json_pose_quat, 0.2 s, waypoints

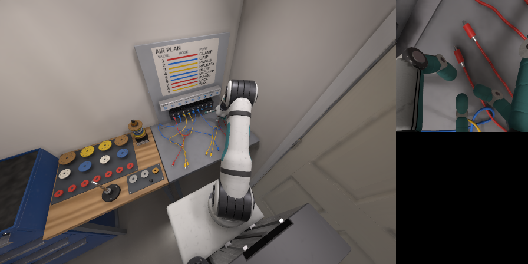R 658 -378 57, 38 -13 -92, -87 30 -40, 33, tips 0 -24 132, 112 -36 130, 14 20 133, -14 20 132, -111 -36 131. Base. Camera 12 150 820, 57 -29 -77, -45 -89 0
{"arm": {"position": [0.658, -0.378, 0.057], "rotation": [0.118, -0.569, 0.797, -0.166], "gripper": 0.033, "thumb": [0.000, -0.024, 0.132], "index": [0.112, -0.036, 0.130], "middle": [0.014, 0.020, 0.133], "ring": [-0.014, 0.020, 0.132], "little": [-0.111, -0.036, 0.131]}, "base": [0.000, 0.000, 0.000]}

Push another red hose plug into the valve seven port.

{"arm": {"position": [0.648, -0.381, 0.050], "rotation": [0.113, -0.563, 0.803, -0.159], "index": [0.113, -0.036, 0.129], "middle": [0.015, 0.021, 0.133], "little": [-0.114, -0.037, 0.128]}}
